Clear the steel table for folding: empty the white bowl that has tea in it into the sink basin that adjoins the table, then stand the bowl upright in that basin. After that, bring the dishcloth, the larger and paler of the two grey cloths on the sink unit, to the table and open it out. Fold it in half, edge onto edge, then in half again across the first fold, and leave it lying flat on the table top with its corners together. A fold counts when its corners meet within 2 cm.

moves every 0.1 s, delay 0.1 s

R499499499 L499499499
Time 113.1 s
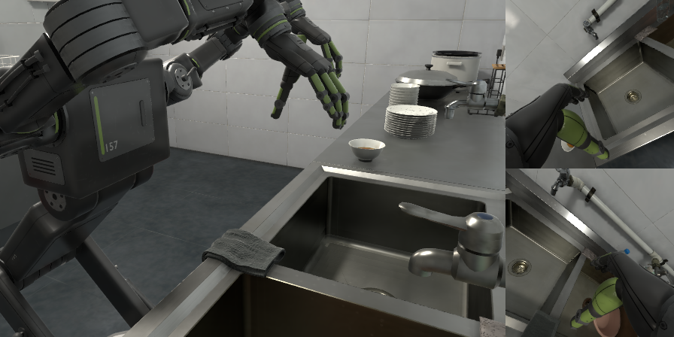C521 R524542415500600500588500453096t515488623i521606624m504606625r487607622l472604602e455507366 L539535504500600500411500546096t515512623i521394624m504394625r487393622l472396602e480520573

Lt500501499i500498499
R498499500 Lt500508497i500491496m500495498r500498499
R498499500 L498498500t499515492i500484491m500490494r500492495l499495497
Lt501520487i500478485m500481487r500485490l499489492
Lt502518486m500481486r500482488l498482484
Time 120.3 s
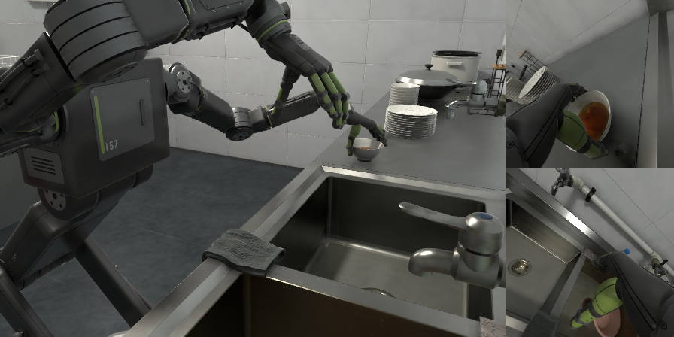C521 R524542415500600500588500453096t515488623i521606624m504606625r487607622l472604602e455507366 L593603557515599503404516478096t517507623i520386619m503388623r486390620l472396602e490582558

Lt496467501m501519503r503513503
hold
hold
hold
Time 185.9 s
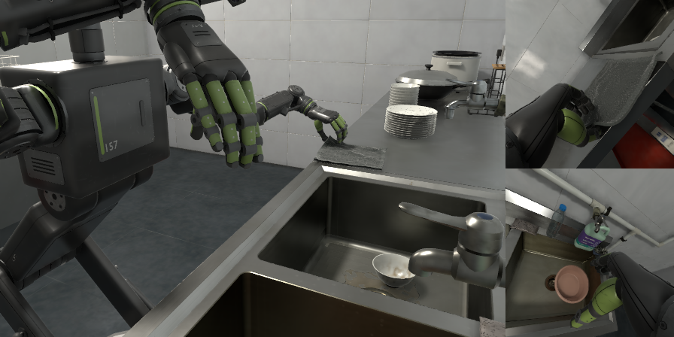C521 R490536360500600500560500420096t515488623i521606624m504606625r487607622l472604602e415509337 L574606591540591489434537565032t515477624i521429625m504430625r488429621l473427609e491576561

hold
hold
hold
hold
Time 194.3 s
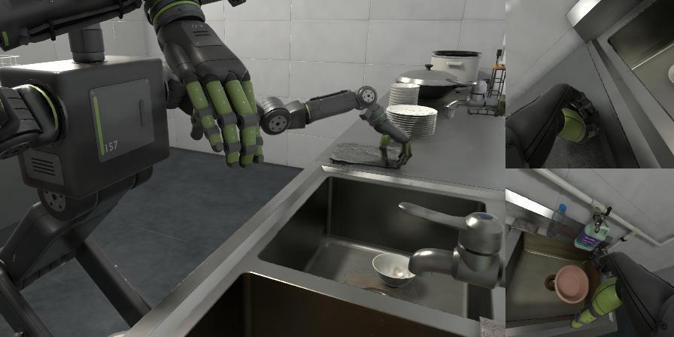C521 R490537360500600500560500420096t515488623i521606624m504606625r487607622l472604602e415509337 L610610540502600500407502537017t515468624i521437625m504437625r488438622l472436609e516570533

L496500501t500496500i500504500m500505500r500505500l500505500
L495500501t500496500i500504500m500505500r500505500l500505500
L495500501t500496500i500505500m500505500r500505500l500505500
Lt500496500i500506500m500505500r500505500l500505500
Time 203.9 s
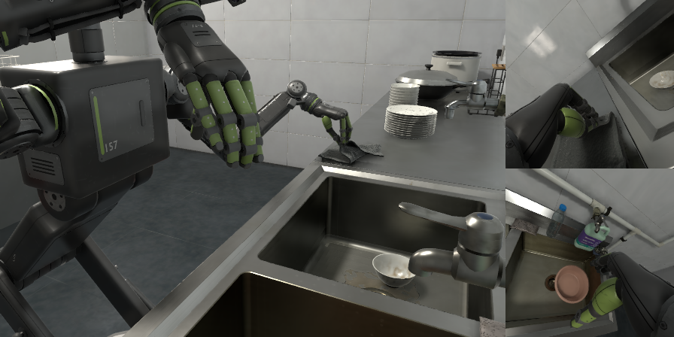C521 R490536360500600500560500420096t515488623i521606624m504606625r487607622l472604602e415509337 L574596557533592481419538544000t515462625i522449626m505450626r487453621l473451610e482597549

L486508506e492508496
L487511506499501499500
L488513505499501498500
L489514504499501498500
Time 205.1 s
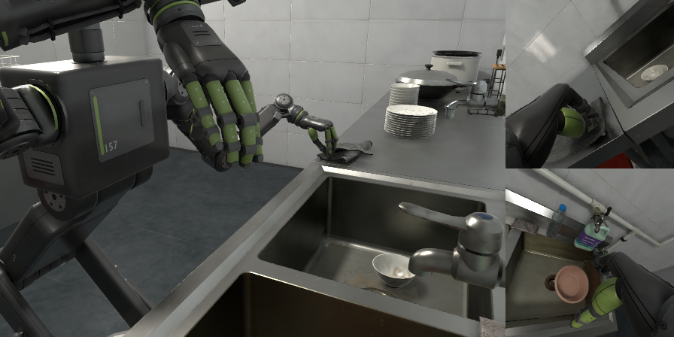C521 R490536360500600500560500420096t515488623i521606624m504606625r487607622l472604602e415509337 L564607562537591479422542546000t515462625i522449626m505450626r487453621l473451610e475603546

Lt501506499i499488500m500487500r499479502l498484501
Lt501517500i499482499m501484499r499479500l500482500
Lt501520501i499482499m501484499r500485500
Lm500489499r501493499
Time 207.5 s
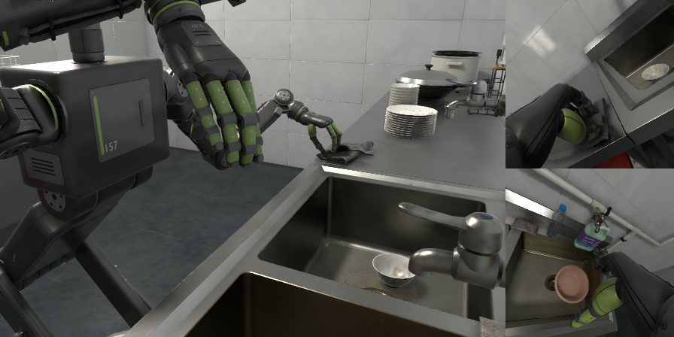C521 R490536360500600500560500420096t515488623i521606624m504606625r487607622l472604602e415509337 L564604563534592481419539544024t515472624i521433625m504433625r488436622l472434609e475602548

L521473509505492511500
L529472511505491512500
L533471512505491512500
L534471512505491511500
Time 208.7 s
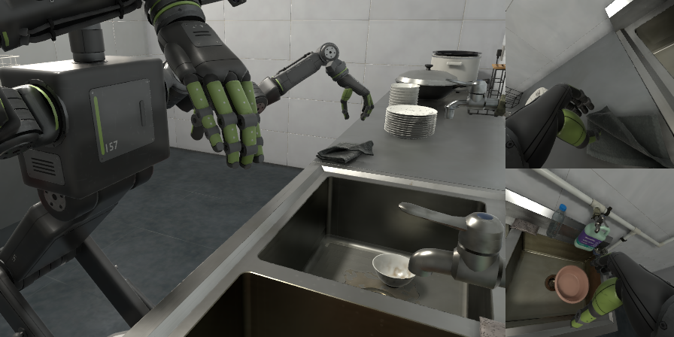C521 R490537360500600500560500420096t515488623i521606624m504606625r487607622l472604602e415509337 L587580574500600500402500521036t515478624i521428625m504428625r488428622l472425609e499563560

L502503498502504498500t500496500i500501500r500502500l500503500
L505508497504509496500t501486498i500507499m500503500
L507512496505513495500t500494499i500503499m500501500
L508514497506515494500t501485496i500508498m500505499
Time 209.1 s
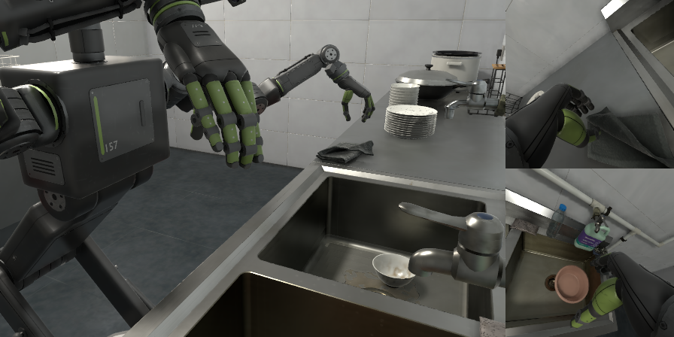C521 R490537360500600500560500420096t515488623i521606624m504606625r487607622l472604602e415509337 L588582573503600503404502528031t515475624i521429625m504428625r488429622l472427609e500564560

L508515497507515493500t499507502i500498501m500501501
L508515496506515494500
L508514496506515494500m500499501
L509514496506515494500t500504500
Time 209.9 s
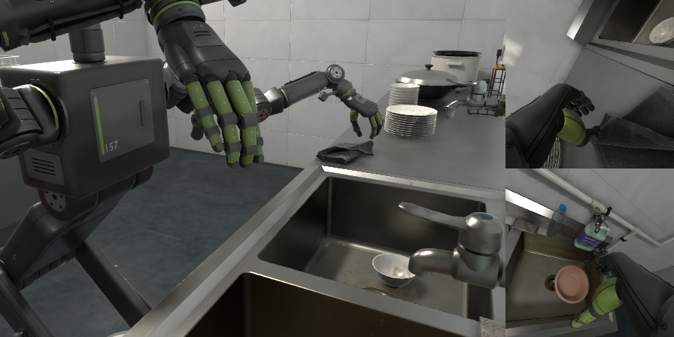C521 R490537360500600500560500420096t515488623i521606624m504606625r487607622l472604602e415509337 L596595571523596515425508565030t515476624i521430625m504430625r488429622l472428609e503567555

L507515498506513495500
L506516498505511495500
L504516498503508497500
L501515499502504498500
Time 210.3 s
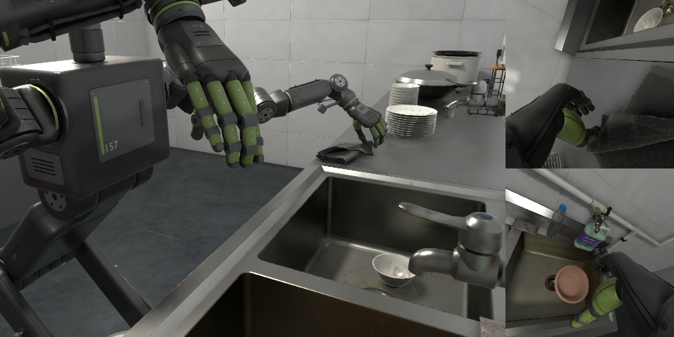C521 R490537360500600500560500420096t515488623i521606624m504606625r487607622l472604602e415509337 L601603570535592517442507581030t515476624i521430625m504430625r488429622l472428609e506566551

L500514500
L499512500
L498506499
hold
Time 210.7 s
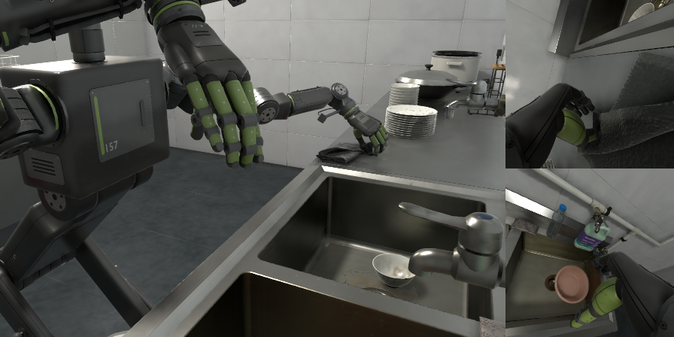C521 R490537360500600500560500420096t515488623i521606624m504606625r487607622l472604602e415509337 L602609570537591517445507583030t515476624i521430625m504430625r488429622l472428609e508566550

Lt502501501
Lt503502501
Lt503497501i500505500m500505500r500506500l500505500
L498502501t502496501
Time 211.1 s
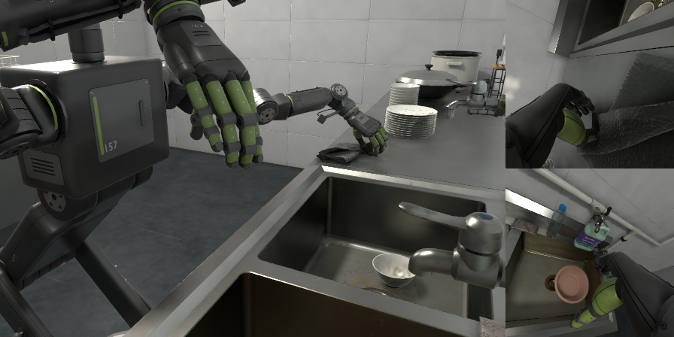C521 R490536360500600500560500420096t515488623i521606624m504606625r487607622l472604602e415509337 L602609570538591518445507583030t513475624i521430625m504430625r488429622l472428609e507566550

L498502502t502495500i500506500m500505500r500506500l500505500
L497502502t502495500i500506500m500506500r500506500l501505500
L497502501t502495500i500506500m500505500r500506500l501505500
L497502501i500506500m500506500r500506500l500505500
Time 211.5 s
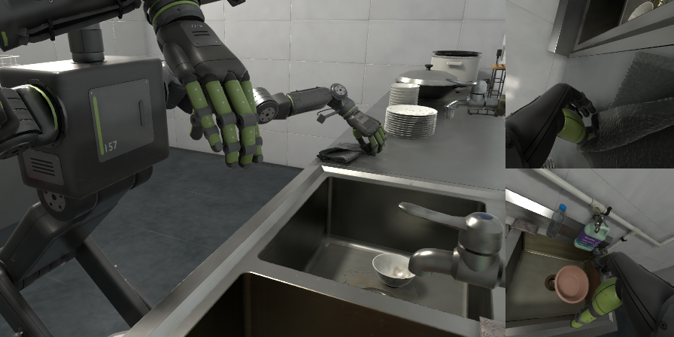C521 R490536360500600500560500420096t515488623i521606624m504606625r487607622l472604602e415509337 L601609571538591518445506583019t513471624i521437626m504436626r488436622l472434609e507566550

L497501502t502496500i500506500m500506500r500506500l500505500
L497501502t502495500i500506500m500506500r500506500l500505500
L497501502t502496500i500506499m500506499r500506500l500505500
L496501502t502496500i500507499m500506499r500506499l500505500
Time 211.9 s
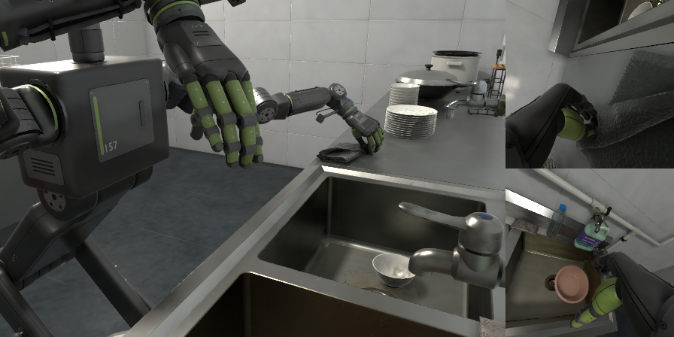C521 R490537360500600500560500420096t515488623i521606624m504606625r487607622l472604602e415509337 L601609572538591518445506583007t513466624i521444626m504444626r488444622l472440609e507566551

L496501502t502495500i500506499m500505500r500506499l500505500
L496501502i500506499m500505500r500505500l500505500
L497502502t502494500i500507498m500505500l500505500
L497502502t502493500m500505499r500502500l500505500
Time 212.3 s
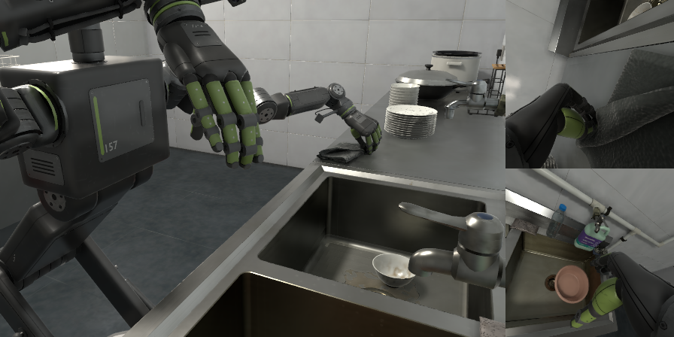C521 R490537360500600500560500420096t515488623i521606624m504606625r487607622l472604602e415509337 L600609573538591518445507583000t513463625i521447626m504449626r487451621l472446609e506566551

Lt502489497i499507498m500504498
L498502501500501501500t504472488i498517493m501509495
L498501501t507459477i497525488m501511493
L497497503t509457474i497528486m502512493
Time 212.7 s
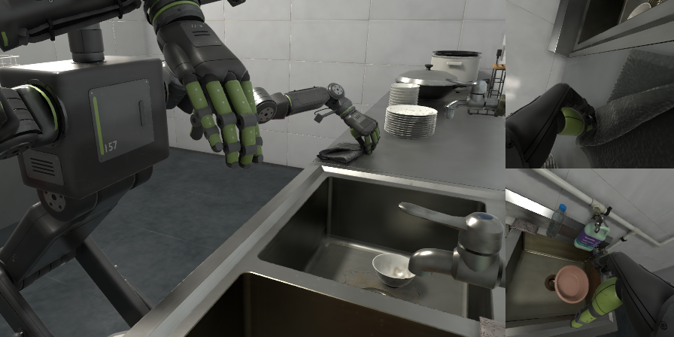C521 R490536360500600500560500420096t515488623i521606624m504606625r487607622l472604602e415509337 L600609573538591517446507584000t512460625i521447626m504453625r487453622l472451609e507565551

L495492506t508460475
L494486508t506467480i497522489m500513493
L493482508t506475487i497517492m502511495
L494484507t506478489i498514493
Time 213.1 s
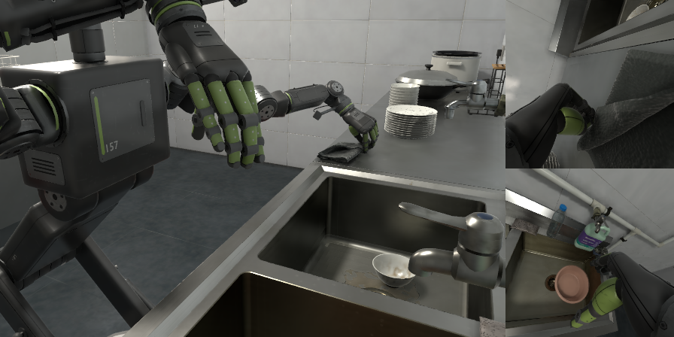C521 R490537360500600500560500420096t515488623i521606624m504606625r487607622l472604602e415509337 L598607576537591517446506584000t512451622i521453625m502451626r487453622l472451609e506564552

L495487506t506474486i497517491m502512494
L496492503t506470482i497519490m498514492
L498496500t507467479i497522488m498516490
Lt509466478
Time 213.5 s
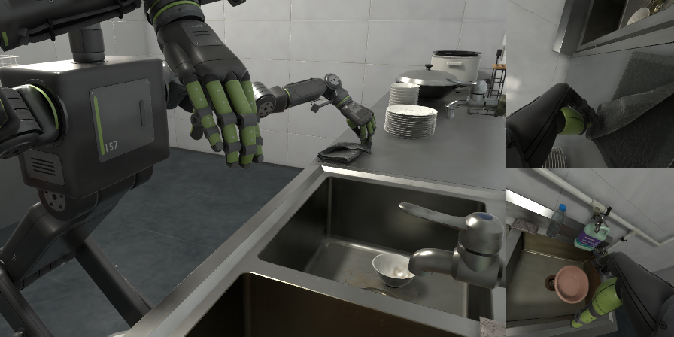C521 R490536360500600500560500420096t515488623i521606624m504606625r487607622l472604602e415509337 L597602578537591517446506584000t512452622i521453624m505449628r487453622l472451609e505562554

Lt503503502i500497501m501501498r500496500l500496500
Lt502501500i501497501
Lt502502500m500501498
L498498500t502500499
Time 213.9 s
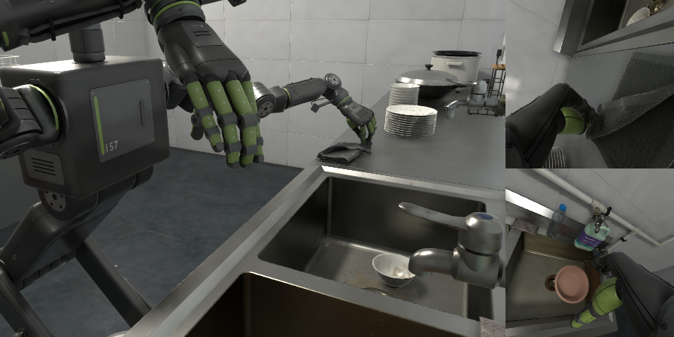C521 R490537360500600500560500420096t515488623i521606624m504606625r487607622l472604602e415509337 L597602578537591517446506584000t512452622i522451625m503448627r487450621l472448609e505562554

Lt501501500i500501500m500502499
Lt501502500i501500500m500501499
hold
hold
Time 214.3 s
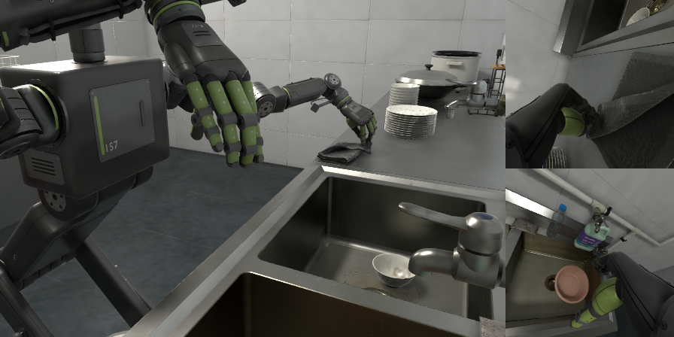C521 R490537360500600500560500420096t515488623i521606624m504606625r487607622l472604602e415509337 L597602578537591517446506584000t512453622i523451625m503448626r487449622l472447609e505562554

L498490499499493500500t500504501i500497501m499499500r500498500l500498500
L498483499497486501500t500514502i501490502m499491501r500490501l498491501
L499481499494480501500t500524502i500479502m499484501r500483501l499485501
L500482498493475501500t500524501i500479501m500481500r500481500l501485500
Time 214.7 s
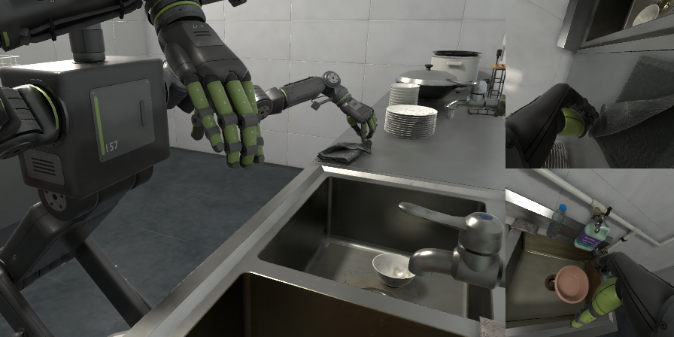C521 R490537360500600500560500420096t515488623i521606624m504606625r487607622l472604602e415509337 L597599578535592519438507578000t512456622i524448626m502446626r487446622l472445610e502565556

L501488497492472501500t501516500i500482500m501486499l501489499
L502494497492471501500i499493499l501492499
L502497497492471501500t501502501i498498499l500494499
L502498497491471501500t501500501i498501499m501499500r500499500
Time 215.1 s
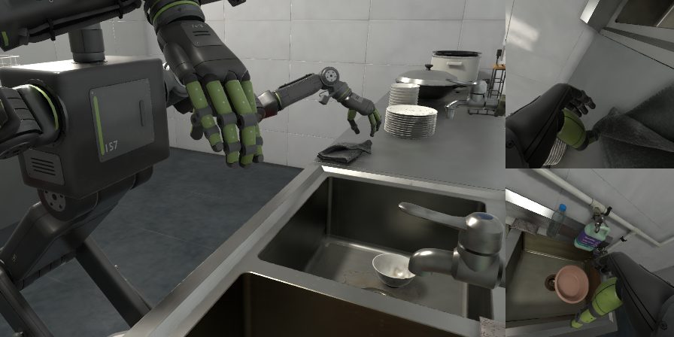C521 R490536360500600500560500420096t515488623i521606624m504606625r487607622l472604602e415509337 L597594578525595521412513546037t513479623i524426627m503428626r487428622l472429609e497571558

L502497497491470501500m501500500
L502497497492470502500
L502497497492471502500t501499501
L502497497492471501500m500501500
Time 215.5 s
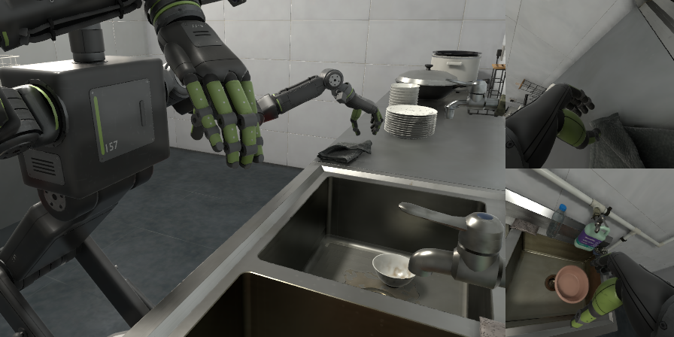C521 R490537360500600500560500420096t515488623i521606624m504606625r487607622l472604602e415509337 L598594577514597518401514503037t514479624i522427626m504427626r487427622l472425609e498574556

L501496498492471501500i499501499
L501496498492471501500
L502497498492471501500
L502497498493473501500
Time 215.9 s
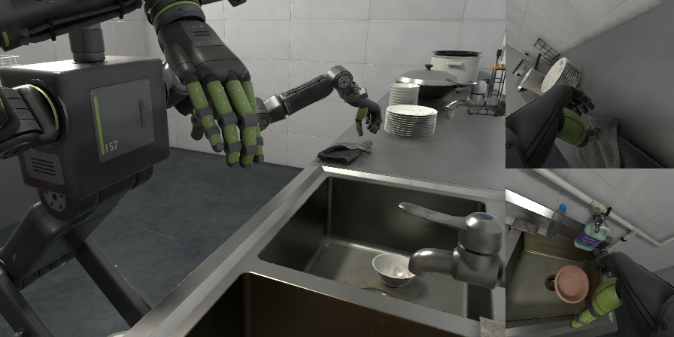C521 R490537360500600500560500420096t515488623i521606624m504606625r487607622l472604602e415509337 L599593576507599511407510465036t515479625i521428625m504428625r487427622l472425609e503573551

L501497498494478501500
L500497499496484501500
L499498499498492501500
hold
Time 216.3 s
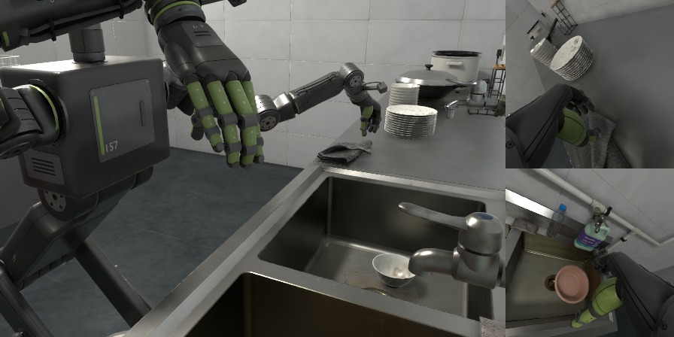C521 R490537360500600500560500420096t515488623i521606624m504606625r487607622l472604602e415509337 L600593575502600502427503431036t515479625i521428625m504428625r487427622l472425609e509570545

hold
hold
L498507498502495499500l501501500
L497516496504491498500
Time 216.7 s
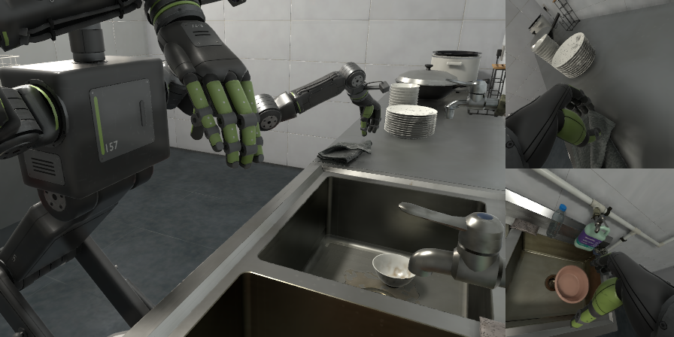C521 R490536360500600500560500420096t515488623i521606624m504606625r487607622l472604602e415509337 L600593575502600502429502430036t515479625i521428625m504428625r487427622l472425609e509570545

L496522494505490498500
L496522495505491498500
L497520496503493499500
L498518498502496500500
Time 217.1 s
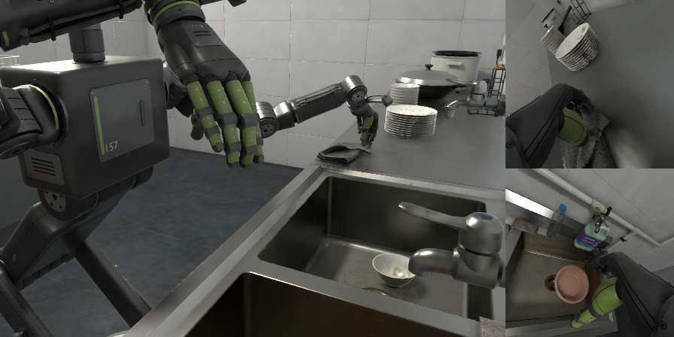C521 R490537360500600500560500420096t515488623i521606624m504606625r487607622l472604602e415509337 L599602574504600509439509421036t515479625i521428625m504428625r487427622l473426609e508576543

L499515499
L499513499
L499507499
hold
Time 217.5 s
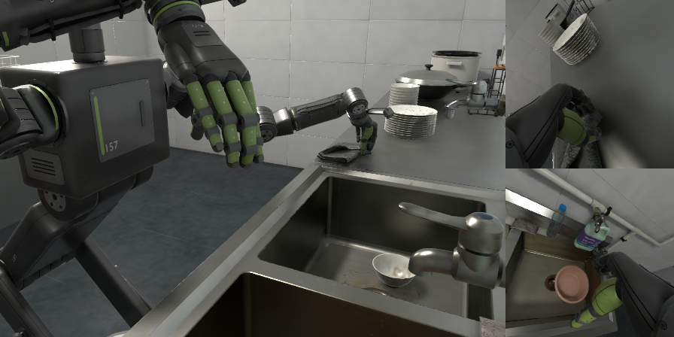C521 R490537360500600500560500420096t515488623i521606624m504606625r487607622l472604602e415509337 L599609573503599511442511419036t515479625i521428625m504428625r487427622l473426609e507579541

Lr500501500
hold
Lt500494500i500504501m500505500r500505500l500505500
L500502502497500502500r500505500
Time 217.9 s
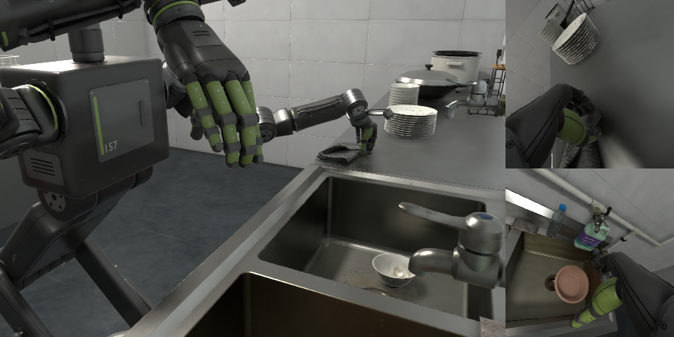C521 R490537360500600500560500420096t515488623i521606624m504606625r487607622l472604602e415509337 L599609573504599511442511419035t515478625i521428625m504428625r487428622l473426609e507579541

L501502503495500503500t500493500i500504500m500505500r500505500l500505500
L501501503496500503500t500494500i500507500m500505500r500506500l500505500
L500501502t500494499i500507499m500504500r500505500
L500501502t500495500m500504501r500505500l500505500
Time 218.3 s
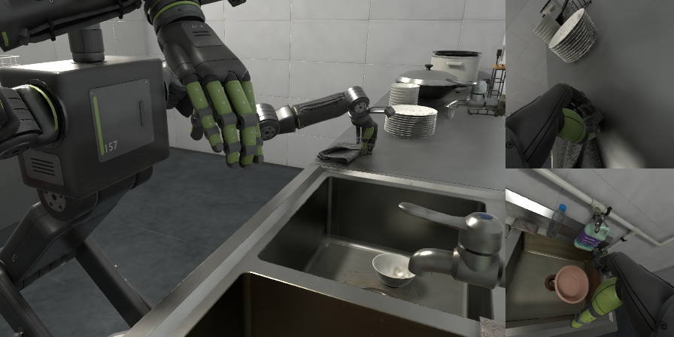C521 R490537360500600500560500420096t515488623i521606624m504606625r487607622l472604602e415509337 L599609574500600506442505419023t515472625i521433626m504434625r487433622l473432609e509576540

L500501502t500495500i500506500m500504501r500506500l500504500
L500501502t500496500m500504501r500505500l500504500
L500501502t500495499i500504500m500504500r500505500l500504500
L500501502t500494500i500506500m500504501r500506500l500504500
